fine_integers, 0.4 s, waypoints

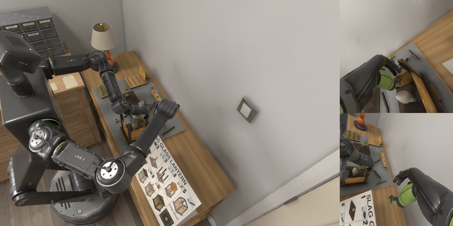R 523 -261 343, 0 1 -100, 65 76 1, 41, tips 15 19 124, 24 75 126, 6 75 125, -10 41 66, -22 39 59. L 484 -88 133, 9 1 -100, -99 -8 -9, 13, tips 15 -33 124, 24 -61 126, 6 -61 125, -10 -40 66, -21 -39 59. Base. Camera 192 -756 1130, 36 51 -78, 86 -50 8
52323,-26146,34277,-10817,-29429,-130,4100,1497,1873,12431,2415,7465,12561,616,7480,12511,-979,4065,6550,-2175,3917,5920,48391,-8801,13322,-22497,20850,-872,1302,1506,-3299,12432,2406,-6140,12581,601,-6062,12486,-959,-3994,6612,-2115,-3883,5930,0,0,0

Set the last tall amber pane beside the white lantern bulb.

52296,-26193,34261,-10817,-29429,-128,4135,1449,1885,12435,2420,7540,12559,614,7485,12508,-980,4069,6564,-2105,3927,5840,49765,-8381,17869,-22616,20770,-989,1328,1502,-3301,12442,2453,-6226,12587,694,-6120,12497,-961,-4000,6630,-2077,-3841,5849,9,0,-1
